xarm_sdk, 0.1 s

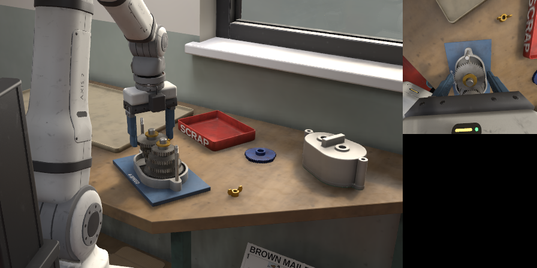R 482 -33 88, 1 0 -100, 65 -76 0, 79. Camera -571 -336 573, 90 16 -40, 18 -98 0
arm.set_servo_cartesian([481.5, -33.1, 88.2, 179.8, -0.3, 40.3])
arm.set_gripper_position(613)

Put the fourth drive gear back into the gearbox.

arm.set_servo_cartesian([480.6, -33.2, 92.0, 179.7, -0.3, 40.3])
arm.set_gripper_position(616)
